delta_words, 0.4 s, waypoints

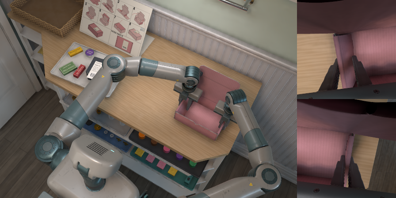R 393 1334 664, 1 100 -1, 85 -1 -53, 9. L 211 1327 775, 0 100 0, 85 0 -53, 32. Base. Camera 2224, 2 85 52, 100 -2 0

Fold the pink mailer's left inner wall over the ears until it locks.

R down 10 near 1 tipnear 1 close 4 L left 5 down 8 away 4 tipaway 0 close 17 B500500500
